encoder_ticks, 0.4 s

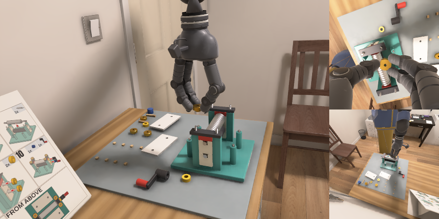R joints 115 18 -117 103 -66 19 -143, 737 0 186, -1 0 -100, 73 -69 0, 15, tips 0 -20 176, 15 18 177, -15 18 178. Torso joints 714. Camera 777 612 429, 7 -92 -38, -100 -4 -8
3353,2248,719,3223,1292,2260,426,15,0,-20,176,15,18,177,-15,18,178,714

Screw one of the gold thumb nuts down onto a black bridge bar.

3338,2214,707,3198,1313,2249,380,1,0,-10,172,15,10,175,-15,9,175,714
